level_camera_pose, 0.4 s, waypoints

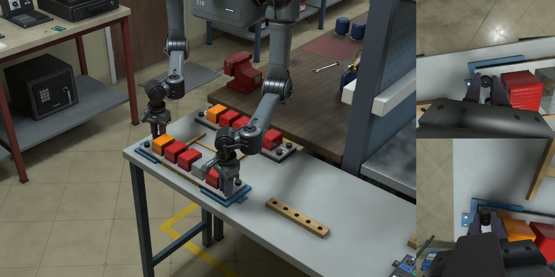R -209 1115 1655, 0 100 0, 92 0 -38, 24. L 49 1115 1322, 1 100 0, -46 1 89, 24. Base. Camera 1154, -1 56 83, 100 1 0
R448779664500600500592500462024 L512779581501600500454501589024 B500500500

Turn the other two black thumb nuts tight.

R448778664500600500592500462039 L513778580501600500454501589039
